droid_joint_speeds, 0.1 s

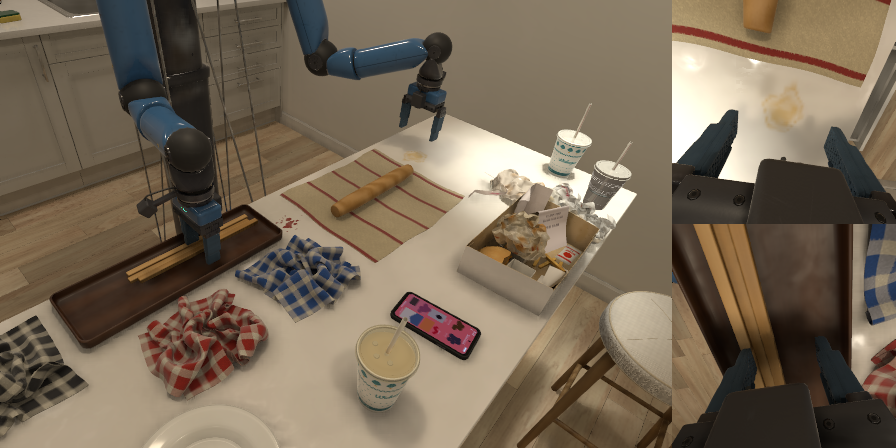R joints 14 3 100 0 -103 -104, 439 -308 949, -1 0 -100, 100 -1 -1, 65. L joints 22 15 97 0 -112 -112, 485 380 1017, 0 0 -100, -100 1 0, 94. Torso joints 832. Base. Camera 1044 -642 1560, -49 61 -63, 73 68 9

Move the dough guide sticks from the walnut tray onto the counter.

[0.00, 0.00, 0.10, 0.00, -0.09, 0.00, 0.32, 0.00, 0.00, 0.01, 0.00, 0.00, 0.00, 0.00, 0.000, 0.000, 0.000, 0.00]
